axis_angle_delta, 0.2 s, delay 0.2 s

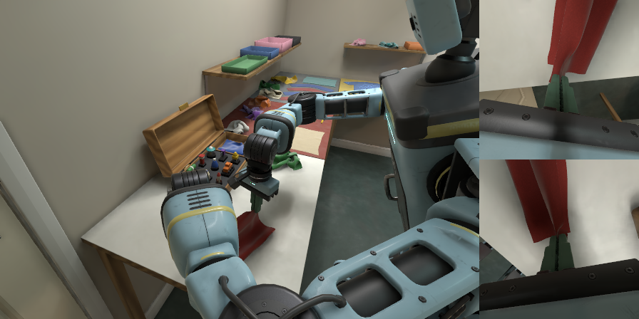R 435 69 860, 0 1 -100, 94 -34 -1, 2. L 514 275 860, 0 0 -100, -94 34 0, 2. Base. Camera 295 573 1374, 31 -78 -55, -92 -38 3

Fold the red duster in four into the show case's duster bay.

right position: -4.8 1.5 2.1; rotation: 0.02 0.08 -1.00 4.1; gripper: 0.5
left position: -3.8 1.8 2.1; rotation: -0.01 -0.02 -1.00 3.0; gripper: 0.4
base: 0.0 0.0 0.0
